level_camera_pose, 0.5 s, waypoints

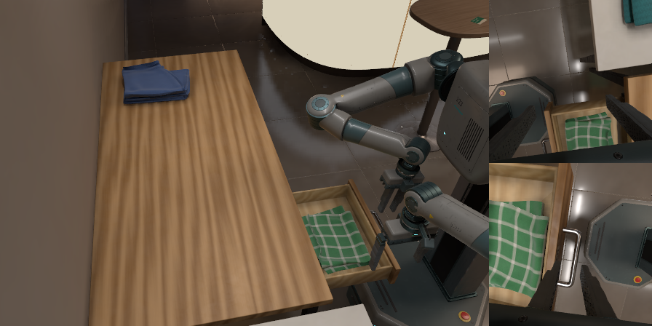R 501 1158 1010, -13 99 -3, 97 13 20, 35. L 427 1040 711, -2 100 1, -98 -2 -20, 125. Base. Camera 1972, 0 68 73, 100 0 0
R625789502487599497597513520035 L607760428498600501402498480125 B500500500

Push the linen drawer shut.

R628799501487599497597514520035 L607756421500600500402500480128
